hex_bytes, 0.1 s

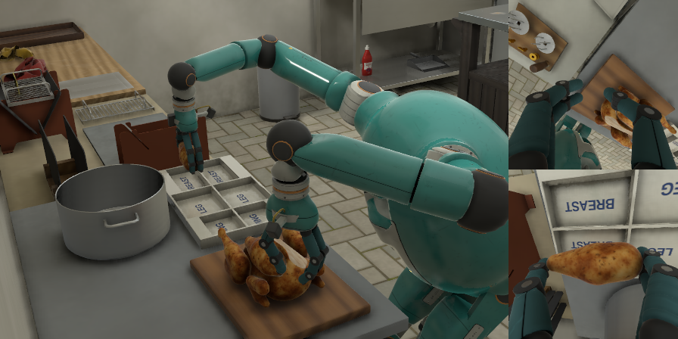R -223 700 1631, -5 99 14, 39 15 -91, 124, tips 0 -72 146, 12 69 147, -12 69 147. L 30 625 938, -1 100 1, -87 -1 48, 30, tips 0 24 145, 12 -23 147, -12 -23 147. Base. Camera 804, -3 42 91, 100 6 0

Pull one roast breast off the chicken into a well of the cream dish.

7F67AB84480B7FF80621B800800800800800800800800800800800800800800800C2D800800800800800800800800800800800800
